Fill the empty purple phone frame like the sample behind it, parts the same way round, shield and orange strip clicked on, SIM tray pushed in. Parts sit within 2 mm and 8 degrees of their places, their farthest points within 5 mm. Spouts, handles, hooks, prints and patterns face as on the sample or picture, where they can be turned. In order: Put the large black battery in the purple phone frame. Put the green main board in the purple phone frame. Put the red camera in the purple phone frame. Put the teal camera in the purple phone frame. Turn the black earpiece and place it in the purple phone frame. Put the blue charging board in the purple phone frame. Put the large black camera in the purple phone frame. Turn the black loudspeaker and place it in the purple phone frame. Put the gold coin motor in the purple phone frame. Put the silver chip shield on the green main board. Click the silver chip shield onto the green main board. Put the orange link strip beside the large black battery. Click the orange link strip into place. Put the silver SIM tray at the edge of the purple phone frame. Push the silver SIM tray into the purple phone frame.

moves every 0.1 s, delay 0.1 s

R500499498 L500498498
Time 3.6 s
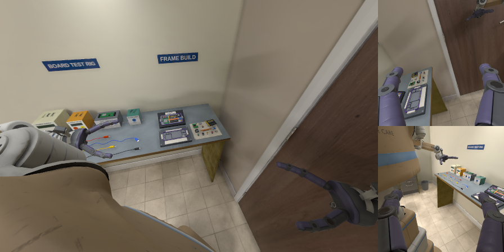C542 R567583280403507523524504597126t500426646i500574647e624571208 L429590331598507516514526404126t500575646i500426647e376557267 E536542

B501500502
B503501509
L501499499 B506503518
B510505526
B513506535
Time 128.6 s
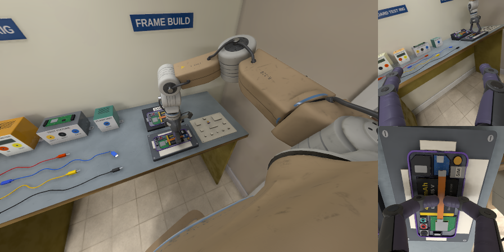C546 R487622346500600500538500407005t500489630i500511631e535530341 L384588185512507599596526486126t500575646i500426647e430555118 E463545

hold
Rt500502499i500497498
Rt500501500i500499500
Rt500499500i500501500
Rt500497500i500503500
hold
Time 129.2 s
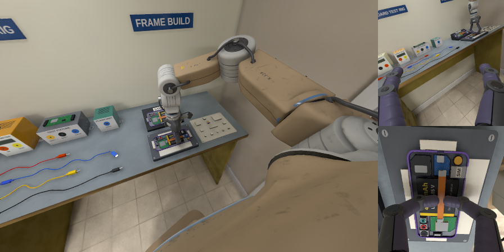C546 R487622346500600500538500407006t500489630i500511631e535530341 L384588185512507599596526486126t500575646i500426647e430555118 E463545

Rt500497500
hold
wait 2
R502497499
R501496499t500506500i500495500
R500497499
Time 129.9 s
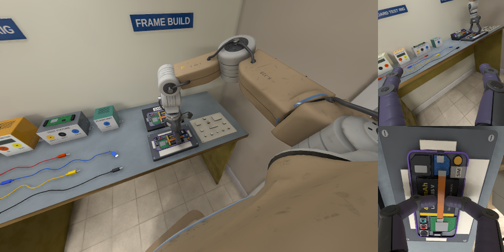C546 R487622346500600500538500407012t500485630i500514631e536530341 L384588185512507599596526486126t500575646i500426647e430555118 E463545

R499498499t500505500i500495500
Rt500504500i500495500
R500499499t500503500i500495500
R501500499t500504500
R501502500t500503498i500493496
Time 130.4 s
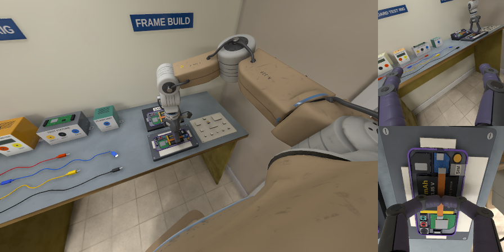C546 R486621346500600500538500407000t500493630i500507631e535530340 L384588185512507599596526486126t500575646i500426647e430555118 E463545

R502503500t500502498i500495497
R502503500
R501504500t500507495i500487492
R501505500t500513492i500480486
Rt500515489i500476482
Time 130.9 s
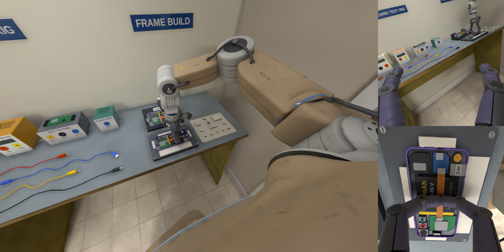C546 R486622346500600500538500407000t500494629i500506630e535531341 L384588186512507599596526486126t500575646i500426647e430555118 E463545

Rt500515490
Ri500477484
R502504500
hold
R502505500
R502506500
R502507500
R502508500
hold
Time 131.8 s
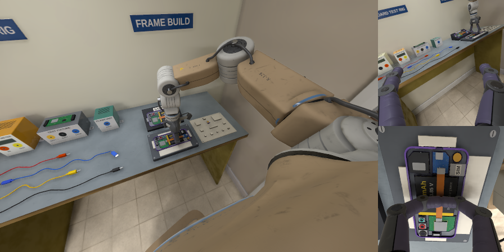C545 R486623346500600501538501407000t500495628i500505628e535531341 L384588186512507599596526486126t500575646i500426647e430555118 E463545

hold
R501499501
R502491501500499499500
R502489501501496498500t500508494i500484490
R503491500502492497500t500498499i500499497
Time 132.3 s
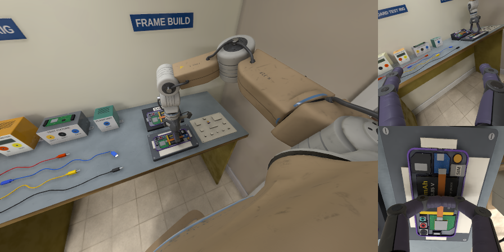C546 R486621346501600501539500408000t500495629i500505629e535530340 L384588186512507599596526486126t500575646i500426647e430555117 E463545

R507493503503488495500t500490502i500510501
R510493507504485494500t500490502i500511501
R514494510504483493500t500493501
R518495512505483493500
R520495513505483494500
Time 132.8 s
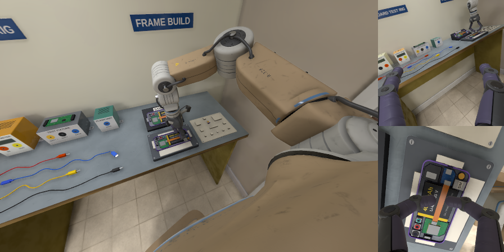C546 R491618350510599509562500422014t500484630i500515630e532526339 L384588186512507599596526486126t500575646i500426647e430555118 E463545

R521496513506484494500
R521497514506484495500
R521498514506484495500e508493501
R521498514507483495500e509492501
R521498513507483496500e511495502
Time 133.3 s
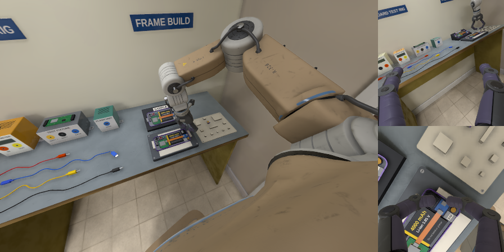C546 R502616358515596524584500445015t500484630i500515630e536522339 L384588185512507599596526486126t500575646i500426647e430555118 E463545

R521499514507484496500e515496503
R521500514508484497500e516497503
R522500514508483497500
R522500513508484498500
R522501513508484499500
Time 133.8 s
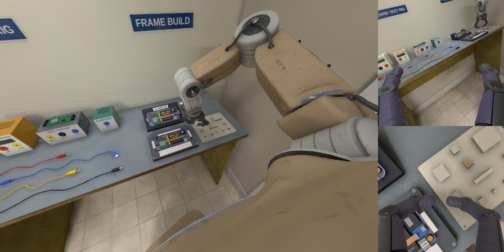C546 R513616366511590542597500475015t500484630i500515630e545519341 L384588185513507599596526486126t500575646i500426647e430555118 E463545

R521501514508483499500e535511506
R521502514508483499500e543520506
R522504514508483500500e550525503
R521505514508483501500e558528497
R520505513508483501500e561530491
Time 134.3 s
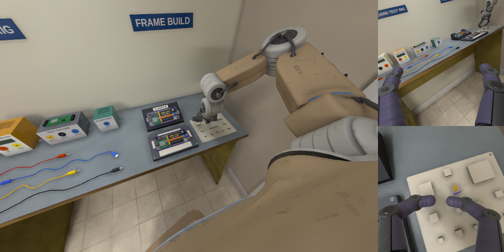C546 R524618374496583556600500506015t500484630i500516630e566527343 L384588185513507599596526486126t500575646i500426647e430555118 E463545

R518506510509483502500e563530482
R514507507508483502500e557526477
R509505505507486502500
R504503502505490502500
R501501500503494502500
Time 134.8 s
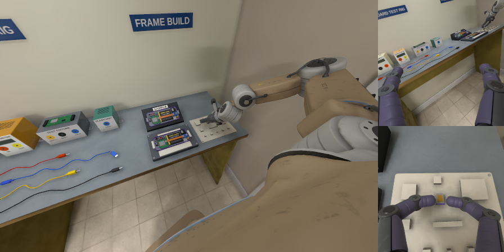C546 R530621379478575563594499533015t500484630i500516630e595540335 L384588186513507599596526486126t500575646i500426647e429555118 E463545

hold
R500499499
hold
hold
hold
R500499499
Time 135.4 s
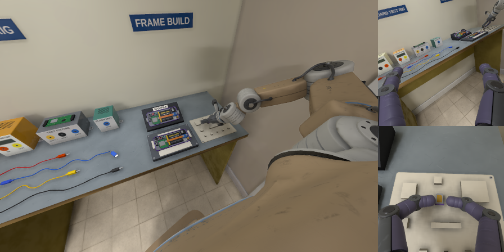C546 R530622379475573563593500537015t500484630i500516630e599542332 L384588186512507599596526486126t500575646i500426647e430555118 E463545

hold
R500499499
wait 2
R500500500
R500502501
R500504502
R499505503500499500500
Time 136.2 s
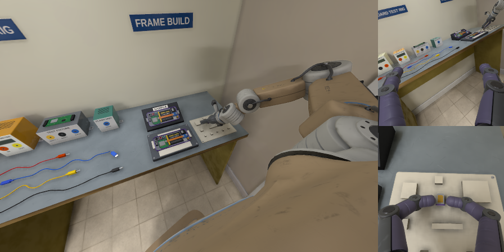C546 R530623380475573563593500537015t500484630i500516630e598542333 L384588186512507599596526486126t500575646i500426647e430555118 E463545

R499504502
R500503500
hold
R501499500
hold
Rt500506500i500495500
hold
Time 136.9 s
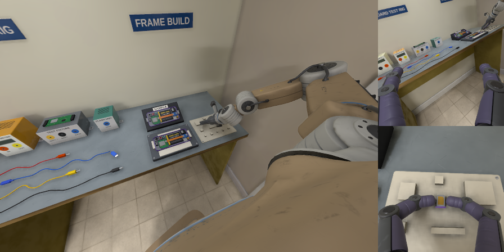C546 R529625380474573563593500538015t500484630i500516630e597542334 L384588186512507599596526486126t500575646i500426647e430555118 E463545

Ri500495500
Rt500503500i500495500
Rt500500499i500497498
Rt500501498i500496497
hold
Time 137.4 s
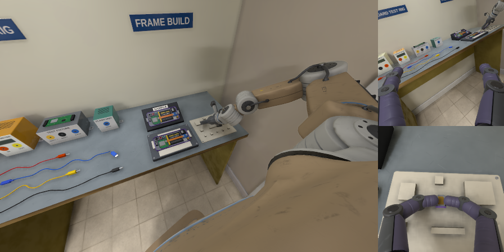C546 R529625381474573563593500538007t500488631i500511631e597542334 L384588186512507599596526486126t500575646i500426647e430555118 E463545

Rt500504498i500495498
hold
hold
R501496499
R501493499
